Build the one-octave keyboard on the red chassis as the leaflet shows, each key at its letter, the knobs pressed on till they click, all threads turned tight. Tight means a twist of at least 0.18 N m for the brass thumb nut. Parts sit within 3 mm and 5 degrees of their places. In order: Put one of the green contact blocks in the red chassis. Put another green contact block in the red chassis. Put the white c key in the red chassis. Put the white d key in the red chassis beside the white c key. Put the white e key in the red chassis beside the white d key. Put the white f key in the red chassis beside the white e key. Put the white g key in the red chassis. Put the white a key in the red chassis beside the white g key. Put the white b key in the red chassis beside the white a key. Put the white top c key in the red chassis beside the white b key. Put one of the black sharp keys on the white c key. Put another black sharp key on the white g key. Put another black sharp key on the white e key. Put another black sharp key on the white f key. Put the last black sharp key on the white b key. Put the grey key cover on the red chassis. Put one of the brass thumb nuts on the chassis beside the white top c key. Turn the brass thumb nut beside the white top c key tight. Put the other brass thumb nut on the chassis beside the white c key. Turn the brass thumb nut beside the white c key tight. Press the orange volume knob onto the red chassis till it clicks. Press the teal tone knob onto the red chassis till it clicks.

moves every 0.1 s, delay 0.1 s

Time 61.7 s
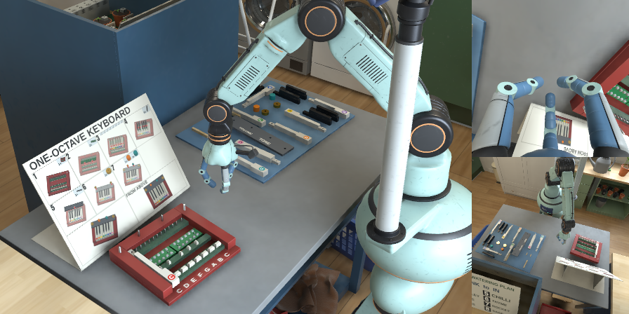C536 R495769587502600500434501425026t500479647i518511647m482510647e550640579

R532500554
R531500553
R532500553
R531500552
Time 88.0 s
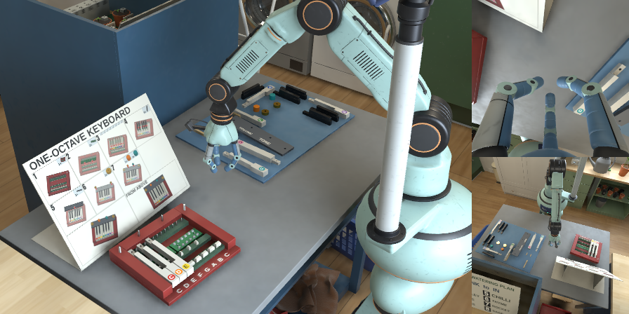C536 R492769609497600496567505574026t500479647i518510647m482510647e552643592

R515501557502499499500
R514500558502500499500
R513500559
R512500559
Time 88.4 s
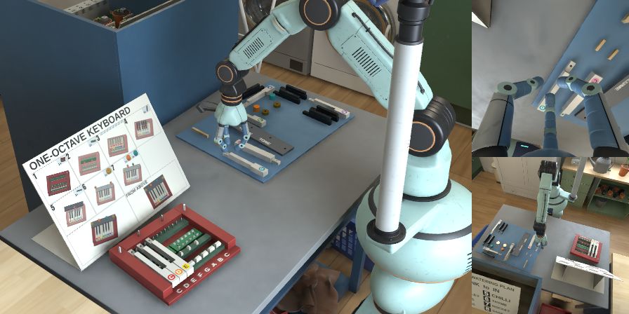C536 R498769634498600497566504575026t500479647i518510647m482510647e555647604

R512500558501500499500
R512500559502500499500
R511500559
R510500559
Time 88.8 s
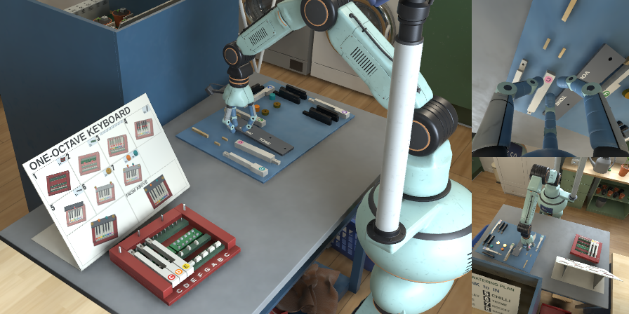C536 R504769660499600498566503575026t500479647i518510647m482510647e558655617

R509500559501500499500
R508502556502500499500
R508505552
R506511543
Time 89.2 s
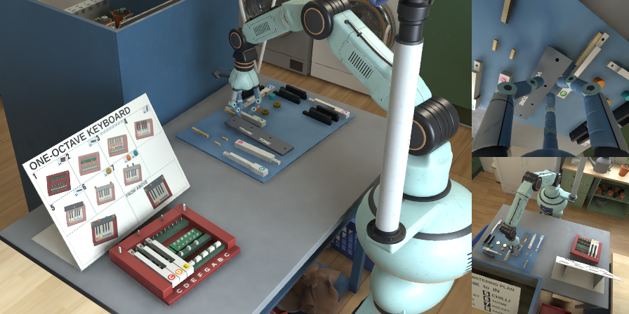C536 R508769685500600499566501575026t500479647i518510647m482510647e560669629

R504518528
R501518514
R500513505
R500507501
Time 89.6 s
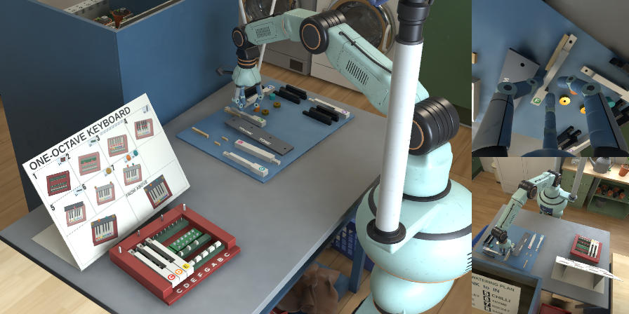C536 R509776696500600499566501575026t500479647i518510647m482510647e559680633

hold
hold
hold
R500503499
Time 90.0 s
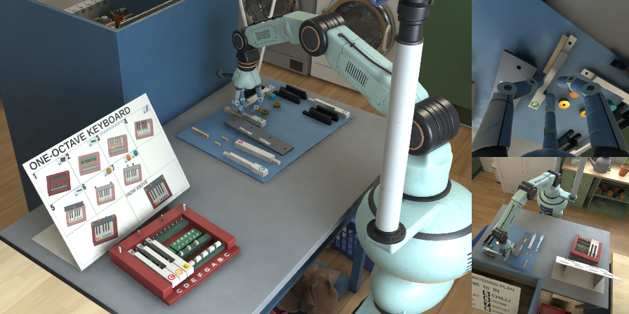C536 R509777696500600499566501575026t500479647i518510647m482510647e559680633

R500505499500499500500
R500507500
R500506500
hold
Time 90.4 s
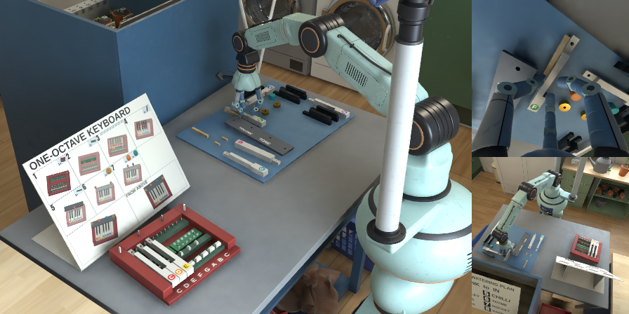C536 R509780695500600499566501576026t500479647i518510647m482510647e559681634

R500501500
Rt500505500i496497500m505497500
hold
Rt500505500i495497500m505497500
Rt500505500i495498500m505497500
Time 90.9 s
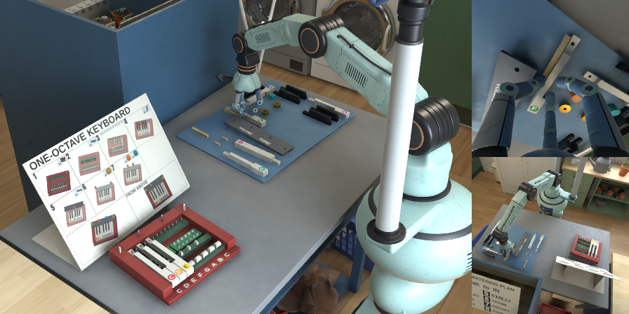C536 R509780695500600499566501576018t500483647i515508647m485508647e559681634

Rt500505500i495498500m505497500
Rt500500499i495497500m506497500
Rt500499499i495497499m506496499
Ri495496500m506496499
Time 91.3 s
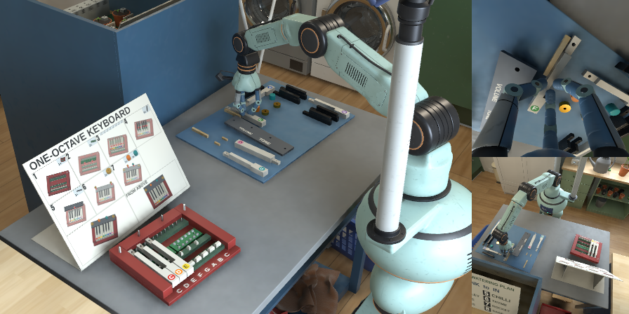C536 R509780695500600499566501576009t500485647i510506647m490506648e559681634

Ri495497499m505497499
Ri497498499m502498499
Rt500505498i493496495m508495495
Rt500510496i487493492m514492491
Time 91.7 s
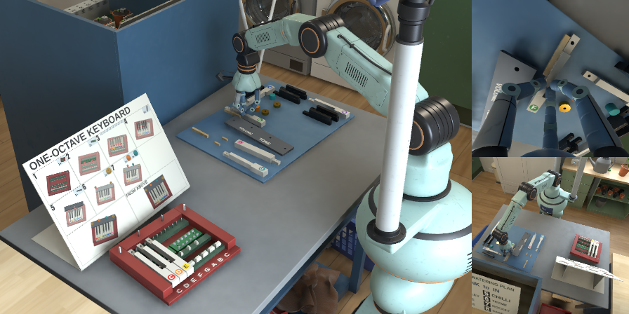C536 R510780696500600499566501575004t500485646i507504647m493504647e559681634

R500500500t500513494i484490489m518490488
R500497500
R500493500
R499486499
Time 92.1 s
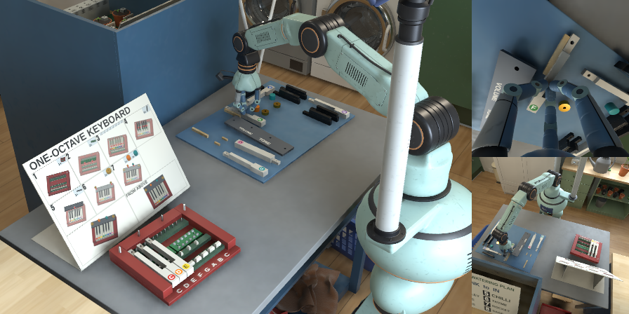C536 R510779696500600499566501575001t500487645i506503646m495503646e559680633

R500482499
R500485500
R500490501
R500495500
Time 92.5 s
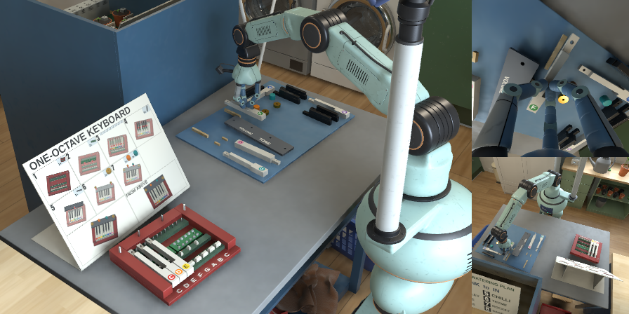C536 R509773696500600499566501576001t500487646i506503646m495503646e560677632

hold
hold
hold
R500497497
R499493490
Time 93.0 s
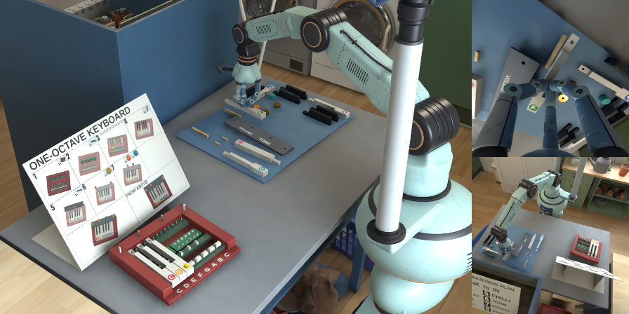C536 R509772695500600499566501576001t500487646i506503646m495503646e560676632

R497486476
R495480461
R493479449
R492484442
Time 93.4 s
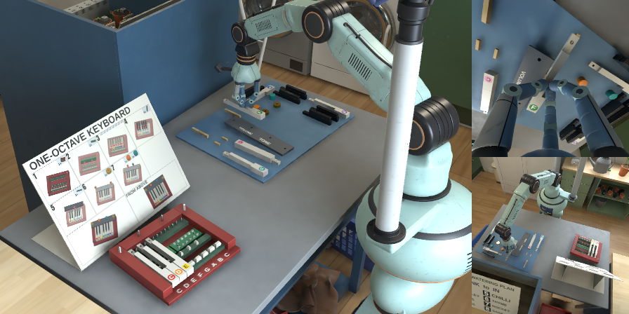C536 R508765683499600500566501576001t500487646i506503646m495503646e560660623

R490491439499500501500
R490496438
R490499440499501500500
R489500441
